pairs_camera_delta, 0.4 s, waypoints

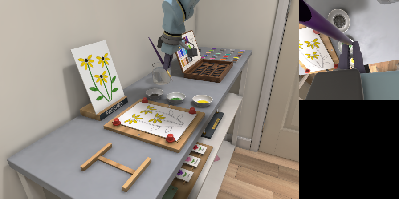R 61 -124 777, -13 81 57, 54 -42 73, 7. Camera 355, -5 -90 -44

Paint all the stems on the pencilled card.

position x=+3 y=+66 z=-2 rotation rx=-6.1 ry=+1.6 rz=-7.0 grip=-7
